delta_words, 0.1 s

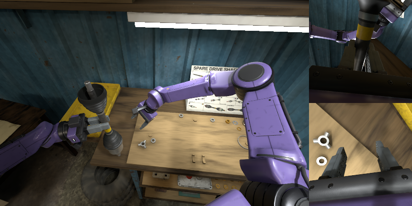R -86 585 446, -49 87 2, -65 -38 65, 62. L -185 422 319, 97 -1 25, -25 -1 97, 25. Base. Head -23 45. Camera 712, 0 71 71, 100 0 0

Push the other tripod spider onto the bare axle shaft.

R right 49 near 47 tipnear 19 cw 6 tipright 7 L right 0 tipaway 0 close 10 B500500500 E500500
